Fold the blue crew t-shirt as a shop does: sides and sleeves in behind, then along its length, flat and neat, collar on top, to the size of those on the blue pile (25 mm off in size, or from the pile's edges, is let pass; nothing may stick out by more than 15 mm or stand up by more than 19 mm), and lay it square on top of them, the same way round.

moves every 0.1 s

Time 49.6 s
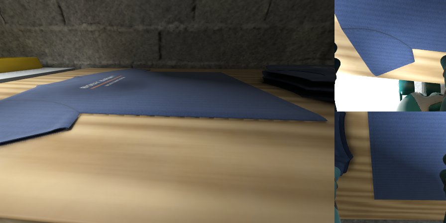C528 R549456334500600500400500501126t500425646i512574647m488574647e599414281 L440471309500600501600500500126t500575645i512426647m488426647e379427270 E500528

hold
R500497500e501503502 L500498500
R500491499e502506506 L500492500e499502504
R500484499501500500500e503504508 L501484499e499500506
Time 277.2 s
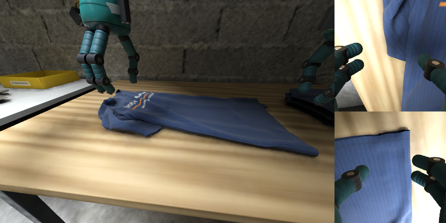C528 R575514302500600500463500407054t500464646i512535646m488535647e626454248 L473510312500600500537500593069t500544645i512457647m488458646e401454296 E508528

R501500494 L501500500 B502495509
R500500495500501500500 L500500500500501500500 B501496507
R500500496 L500500499500501500500 B501497505
R500500497500501500500 B501497504
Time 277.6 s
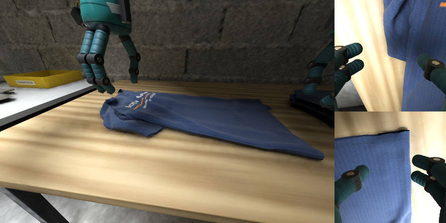C528 R575514300500600500461500408054t500464646i512535646m488535647e627453246 L473510312500600500539500592069t500544645i512457647m488458646e401454297 E508528

R500500498 L501500501500501500500 B501498503
Re500495499 L501500501
L500500500
hold
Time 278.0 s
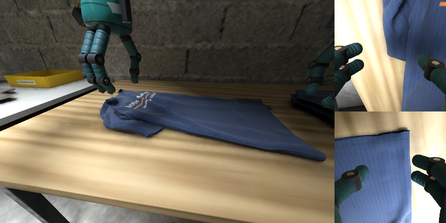C528 R575514300500600500461500408054t500464646i512535646m488535647e627452246 L474510312500600500539500592069t500544645i512457647m488458646e401454297 E508528

R500500500
hold
hold
hold
E496500
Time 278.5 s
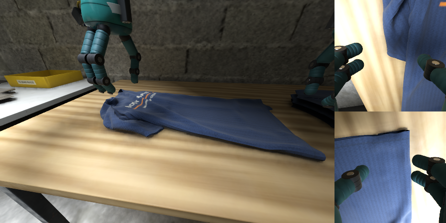C528 R575514300500600500461500408054t500464646i512535646m488535647e627452246 L474510312500600500539500592069t500544645i512457647m488458646e401454297 E508528

E482500
E468500
E466500
hold
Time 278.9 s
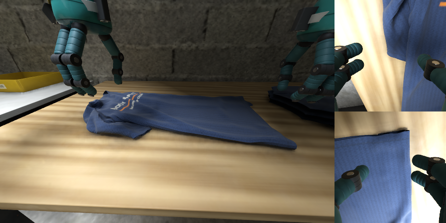C528 R566514308500600500472500404054t500464646i512535646m488535647e624452261 L464510308500600500528500596069t500544645i512457647m488458646e394454285 E501528

hold
hold
hold
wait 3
R500500501t500501500i500499500m500499500 L500500500500499500500t500492500i500505500m500505501
